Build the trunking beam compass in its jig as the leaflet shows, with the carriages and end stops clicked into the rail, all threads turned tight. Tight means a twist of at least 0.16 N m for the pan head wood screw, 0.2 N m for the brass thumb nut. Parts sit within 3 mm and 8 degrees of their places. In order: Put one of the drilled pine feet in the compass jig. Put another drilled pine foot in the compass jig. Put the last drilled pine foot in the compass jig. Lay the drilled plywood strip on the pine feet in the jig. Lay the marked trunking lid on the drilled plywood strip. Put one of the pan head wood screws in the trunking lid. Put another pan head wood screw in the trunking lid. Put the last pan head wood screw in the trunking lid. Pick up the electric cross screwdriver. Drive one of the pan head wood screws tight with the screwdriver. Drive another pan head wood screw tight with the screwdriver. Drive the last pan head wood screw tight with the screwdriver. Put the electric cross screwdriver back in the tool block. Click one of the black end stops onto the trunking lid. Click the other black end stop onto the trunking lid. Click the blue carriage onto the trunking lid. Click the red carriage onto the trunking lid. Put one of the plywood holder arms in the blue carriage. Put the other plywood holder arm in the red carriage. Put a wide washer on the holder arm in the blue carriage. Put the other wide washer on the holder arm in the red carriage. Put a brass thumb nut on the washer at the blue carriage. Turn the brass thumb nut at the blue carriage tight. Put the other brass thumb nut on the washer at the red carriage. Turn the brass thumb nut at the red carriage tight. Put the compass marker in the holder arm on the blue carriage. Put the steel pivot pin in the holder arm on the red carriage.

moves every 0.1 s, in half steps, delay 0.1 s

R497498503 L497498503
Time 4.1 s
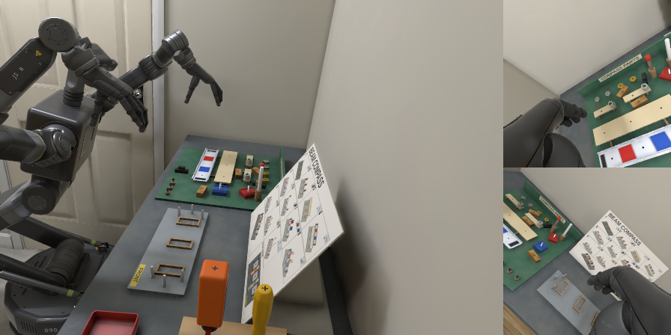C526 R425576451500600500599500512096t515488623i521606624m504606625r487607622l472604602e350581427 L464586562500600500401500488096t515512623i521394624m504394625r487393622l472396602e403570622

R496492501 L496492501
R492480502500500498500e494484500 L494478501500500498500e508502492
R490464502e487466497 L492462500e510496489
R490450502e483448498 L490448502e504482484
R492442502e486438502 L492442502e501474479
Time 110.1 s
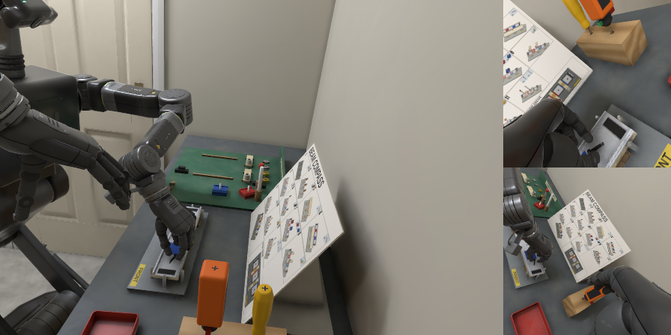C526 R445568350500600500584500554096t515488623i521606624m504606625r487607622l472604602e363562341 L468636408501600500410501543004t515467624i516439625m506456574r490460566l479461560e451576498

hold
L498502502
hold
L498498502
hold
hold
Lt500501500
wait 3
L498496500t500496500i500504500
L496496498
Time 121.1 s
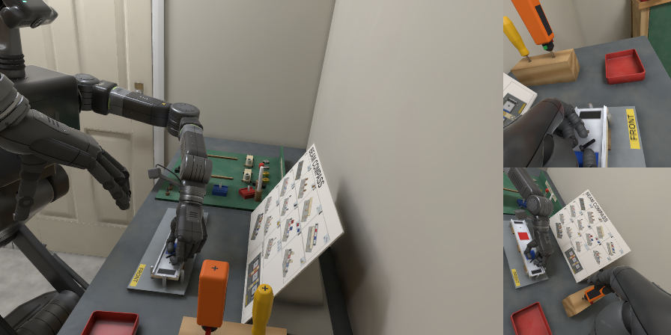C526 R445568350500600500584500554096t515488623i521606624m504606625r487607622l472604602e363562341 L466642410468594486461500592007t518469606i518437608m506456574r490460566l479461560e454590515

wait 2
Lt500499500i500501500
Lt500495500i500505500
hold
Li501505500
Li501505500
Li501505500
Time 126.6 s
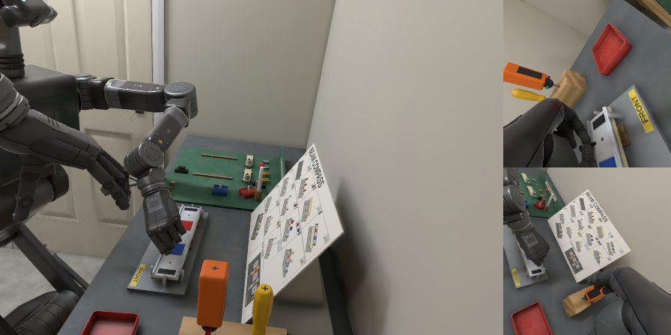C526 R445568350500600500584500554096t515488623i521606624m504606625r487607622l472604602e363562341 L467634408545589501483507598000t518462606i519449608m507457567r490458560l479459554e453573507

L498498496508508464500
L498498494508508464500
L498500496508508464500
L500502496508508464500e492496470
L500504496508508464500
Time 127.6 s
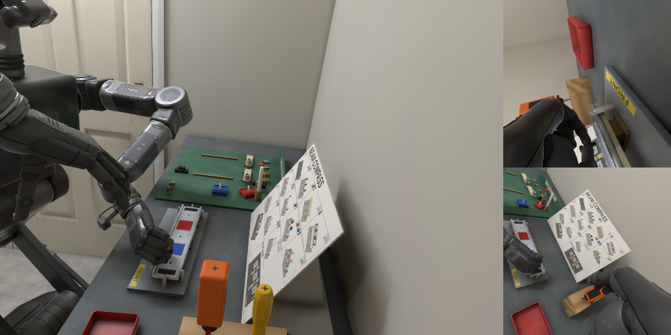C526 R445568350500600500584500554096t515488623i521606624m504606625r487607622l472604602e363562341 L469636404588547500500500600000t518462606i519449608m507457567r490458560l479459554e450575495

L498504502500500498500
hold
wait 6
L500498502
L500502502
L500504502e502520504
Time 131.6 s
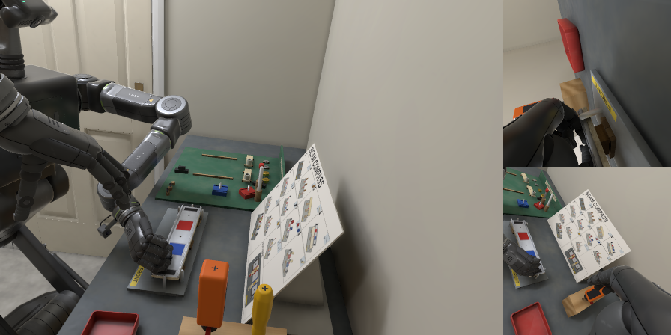C526 R445568350500600500584500554096t515488623i521606624m504606625r487607622l472604602e363562341 L469639404588547500500500600000t518465606i519446608m507457567r490458560l479459554e450581496

Lt500509501i499489499m500501503r500502503l500502503
Lt500505501i499492500m500501504r500502504l500501504
Lt500501500m499500505r500501503l500501503
Lr500500502
Lr500500502
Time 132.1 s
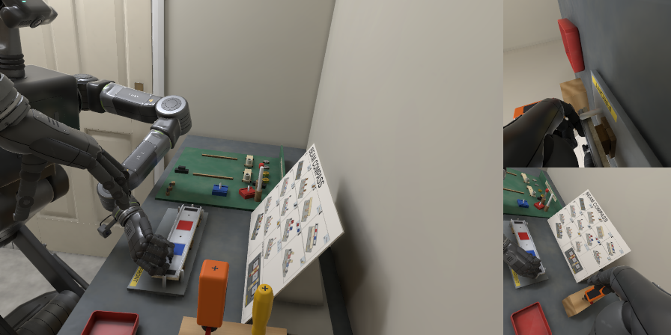C526 R445568350500600500584500554096t515488623i521606624m504606625r487607622l472604602e363562341 L469639404588547500500500600011t517473607i518435608m507458572r490460564l478461558e450581496

Lm500499501
hold
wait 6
L500488502
L500480502
L498472502
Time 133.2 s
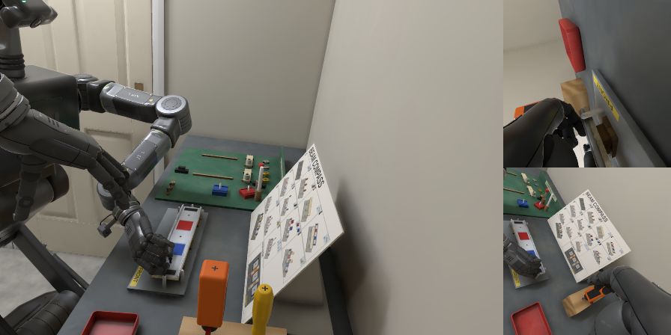C526 R445568350500600500584500554096t515488623i521606624m504606625r487607622l472604602e363562341 L469638404588547500500500600012t518472606i517434608m506456574r490460566l478461559e450580496

L498474504
L498482504
hold
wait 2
Lt500500501i500499502m500500501
Lt500506509i499491511m500499512
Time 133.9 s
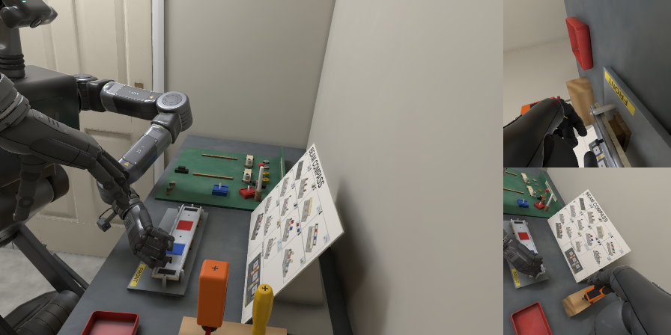C526 R445568350500600500584500554096t515488623i521606624m504606625r487607622l472604602e363562341 L469634404588547500500500600012t518472606i517434608m506456574r490460566l478461559e450578497

Lt501521517i500478517m499490532
Lt501530516i503467513m499461546
Lt498532507i506472504m501441537
Li505484499m501455518
Lt497510498i504494498m501473502
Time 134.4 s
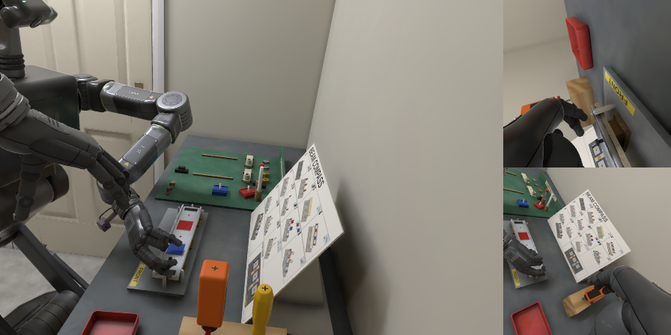C526 R445568350500600500584500554096t515488623i521606624m504606625r487607622l472604602e363562341 L469634404588547500500500600086t517506624i521398625m506411625r490460566l478461559e450578497

Lt499504499i502498499m500489499
Lt499502500i501499500
Lm500497500
L500492502t500491502i500508502m500504501
L500474504500500506500t500488501i500515501m500510500
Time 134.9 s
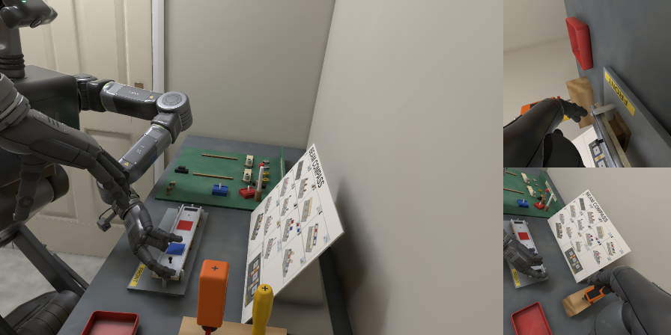C526 R445568350500600500584500554096t515488623i521606624m504606625r487607622l472604602e363562341 L469634404588547500500500600096t515511623i523396625m506395625r490460566l478461559e450578497

L498452512500498516500t500486501m500512500e504460518
L490444542498498526500i500510500m500511500e512452552
L482452576498498532500i500511500m500512500e516450584
L476470604498498536500i500513500m500512500
L474484612500498536500t500498498i500511500m500512500
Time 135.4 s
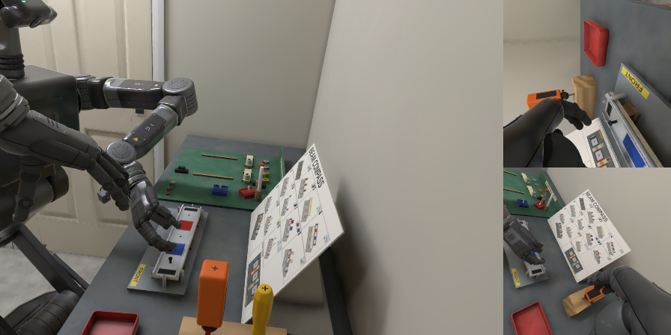C526 R445568350500600500584500554096t515488623i521606624m504606625r487607622l472604602e363562341 L466625414578562500499500600067t515496626i523415626m506412625r490460566l478461559e453570507

L472494616500498538500t500492499i500512500m500512500
L474494616500496538500t500489500i500512500m500512500e492482624
L474496616500496538500t500488500i500512500m500512500e482484626
L474496616500498538500t500488500i500505500m500511500e470484626
L474498616500498538500t500489500i500504500m500505500
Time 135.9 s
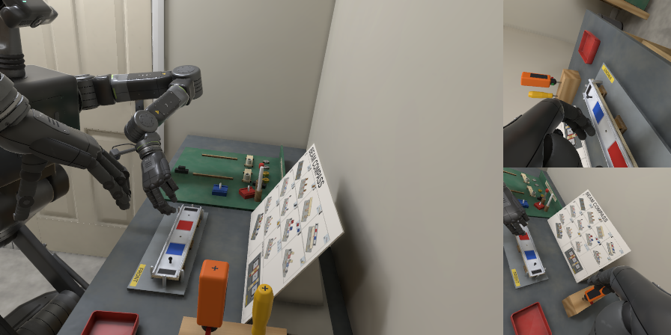C526 R445568350500600500584500554096t515488623i521606624m504606625r487607622l472604602e363562341 L459624443554584501497500600037t515484624i523434626m506431625r490460566l478461559e453565538

L474496618498496540500t500489500m500504500
L472500618498496540500t500500499
L474498614500498538500t500496499i500504499m500504499r500499499l501500499
L476500612500498538500t500497500i500501500m500501500r500499500l501500501
L476502610498498538500t500497501
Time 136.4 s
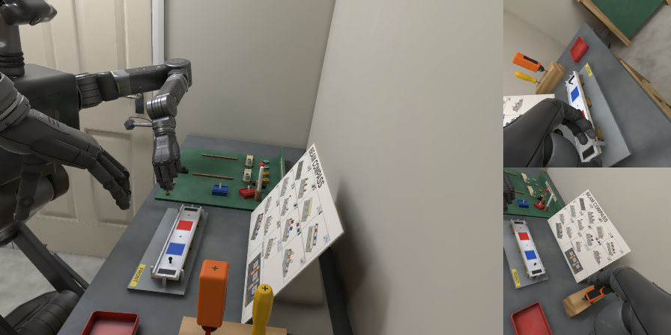C526 R445568350500600500584500554096t515488623i521606624m504606625r487607622l472604602e362562341 L451624475521598501495500600021t515474624i523438625m506437625r490460565l479461559e435566576

L478508596498498534500t500497500i500498500m500499500r500500501l500500501
L482516576500498528500i500501500m500501500
L488528548500500518500t500498500i500499500m500499500
L496532522500500510500
L498522506
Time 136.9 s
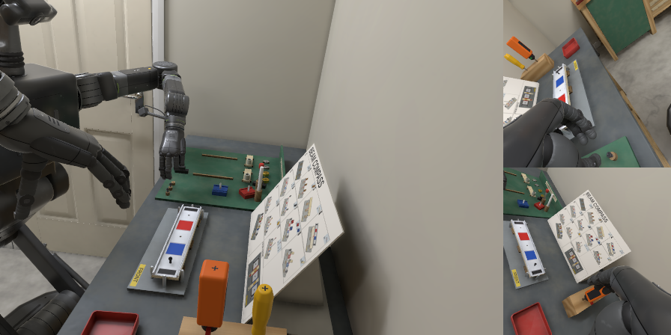C526 R445568350500600500584500554096t515488623i521606624m504606625r487607622l472604602e362562341 L447628491502600499494501600019t515471624i523437625m506437625r490460566l479461560e423571588

hold
L498500500
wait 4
L500500500
hold
hold
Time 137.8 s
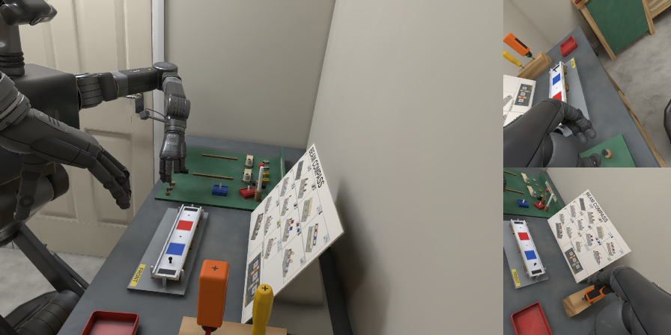C526 R445568350500600500584500554096t515488623i521606624m504606625r487607622l472604602e362562341 L447630491500600500494500600019t515470624i523436625m506436625r490460566l479461560e423572588

hold
L498512500
L498526500
L498536500
L500536502
L500532502
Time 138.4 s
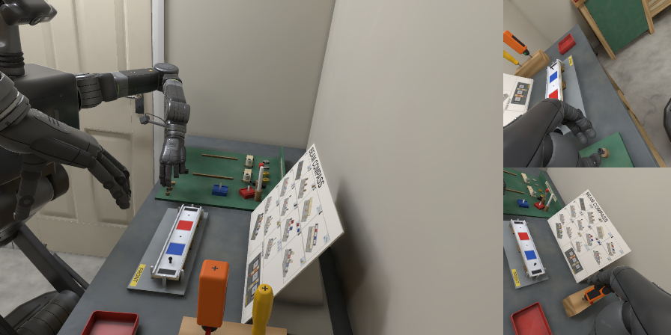C526 R445568350500600500584500554096t515488623i521606624m504606625r487607622l472604602e362562341 L447635491500600500494500600019t515470624i523436625m506436625r490460566l479461560e424574588

L498524502
hold
L498502500
hold
hold
hold
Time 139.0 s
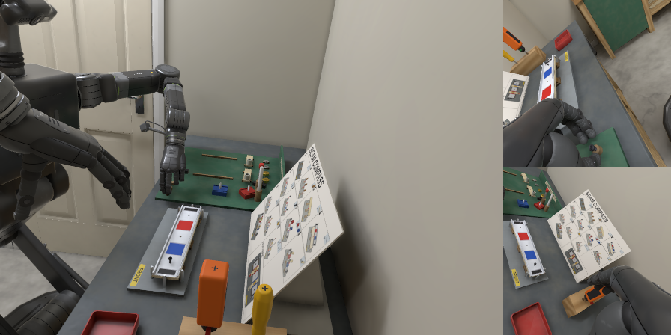C526 R445568350500600500584500554096t515488623i521606624m504606625r487607622l472604602e362562341 L447641491500600500494500600019t515470624i523436625m506436625r490460566l479461560e424575587

Lt500495500i500505500m500505500
hold
Lt500495500i500505500m500505500
Lt500495500i500505500m500505500
Lt500496500i500505500m500505500
Lt500496500i500505500m500505500
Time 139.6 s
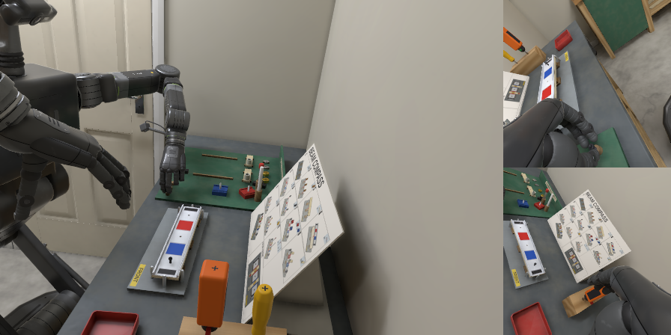C526 R445568350500600500584500554096t515488623i521606624m504606625r487607622l472604602e362562341 L447641491500600500494500600006t515464624i524443626m506443626r490460566l479461560e424575587

Lt499495500i500506500m500505500
Lt500497499i500501499m500501499
Lr500500498l500500498
L498496502r500500497
L500492500l500500498
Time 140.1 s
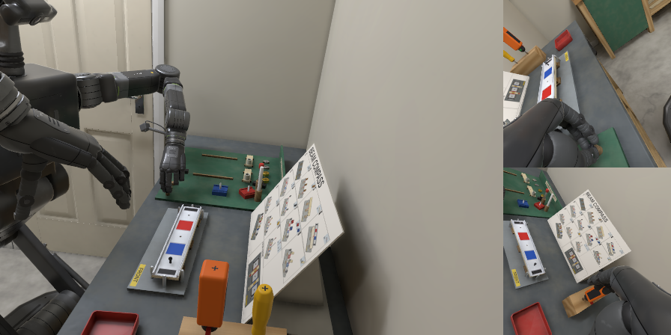C526 R445568350500600500584500554096t515488623i521606624m504606625r487607622l472604602e362562341 L447641491500600500494500600001t515462624i524446625m506445625r490460565l479461559e424575587

L500488500i500501500m500501500l500500498
L498486500
L498482502
L498472502
L500456500
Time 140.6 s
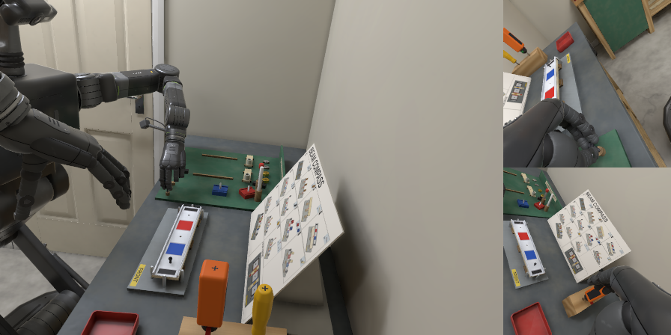C526 R445568350500600500584500554096t515488623i521606624m504606625r487607622l472604602e362562341 L447636491500600500494500600001t515462624i524445625m506445625r490460563l478461557e424574588

L506446480500502500500
L518446448500504500500e548468458
L530458418502506500500
L536478400502506500500
L538494390500506502500
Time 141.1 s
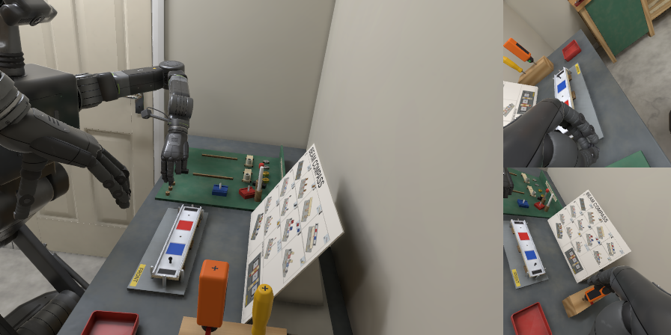C526 R445568350500600500584500554096t515488623i521606624m504606625r487607622l472604602e363562341 L451626479500600501497499600001t515462624i524445625m506445625r490460563l478461557e431569580

L538500390498504500500
L538498392498504498500e560492392
L538498394498506498500e550492392
L536498394
L536500396500504500500
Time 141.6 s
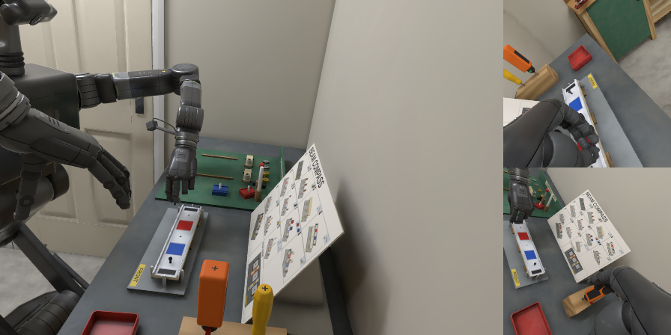C526 R445568350500600500584500554096t515488623i521606624m504606625r487607622l472604602e362561341 L462626448500600501502499600001t515462624i524445625m506445625r490460563l478461557e450566547

L534504406500504498500
L530514420498504498500
L520522444498504498500
L510530474t499498500m500502499r500499499
L504526494e502510486
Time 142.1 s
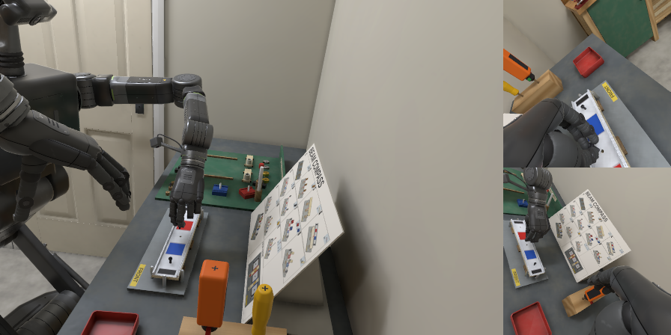C526 R445568350500600500584500554096t515488623i521606624m504606625r487607622l472604602e362561341 L468629430500600501506499600001t515462624i524445625m506445625r490460563l478461557e454570530

hold
hold
L498498504t500497499i499502500m500502499
hold
hold
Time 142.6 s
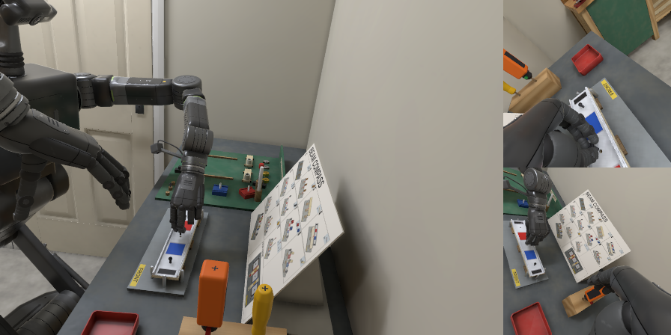C526 R445568350500600500584500554096t515488623i521606624m504606625r487607622l472604602e362561341 L468632430500600501505499600001t515462625i524446626m506446625r490459562l478461556e454571528

hold
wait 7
L498498504
L496500504
L496502504
L498502502
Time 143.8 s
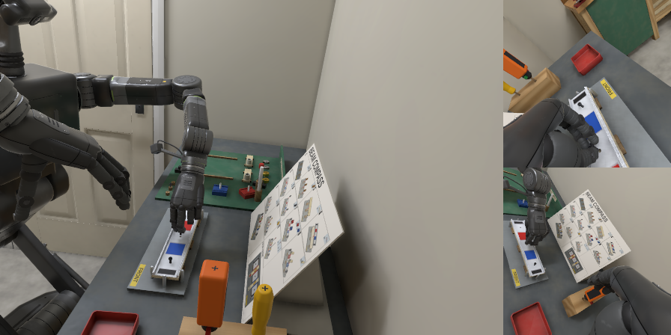C526 R445568350500600500584500554096t515488623i521606624m504606625r487607622l472604602e362561341 L468632430500600501505499600001t515462625i524446626m506446625r490459562l478461556e454571529

L500502502
L500502502
L498502502
L498502502
L498504504498500502500
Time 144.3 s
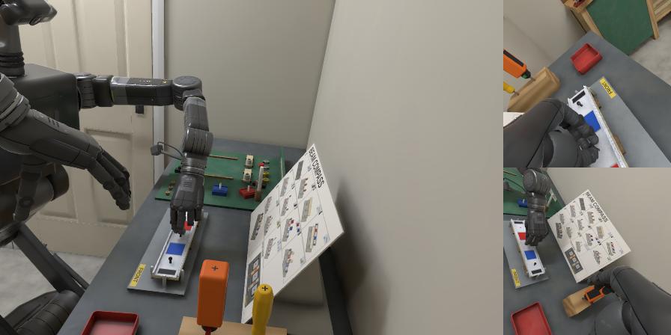C526 R445568350500600500584500554096t515488623i521606624m504606625r487607622l472604602e362561341 L468634430500600501505499600001t515462625i524446626m506446625r490459562l478461556e454572528

L500504506496500504500
L502504506494500506500
L502504506492500508500
L502504506492500510500
L502506506492500508500
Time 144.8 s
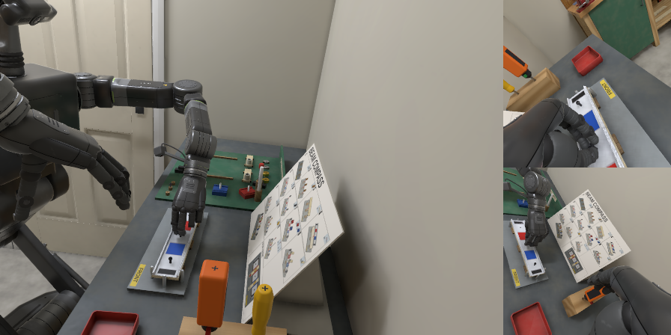C526 R445568350500600500584500554096t515488623i521606624m504606625r487607622l472604602e362561341 L468635430495600496505504600001t515462625i524446626m506446625r490459562l478461556e454575530

L502502504494500506500
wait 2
L498498502
hold
Lt501498499m500501500
Lt500499500i500501500
L498496502t500501500i500499500m500499500
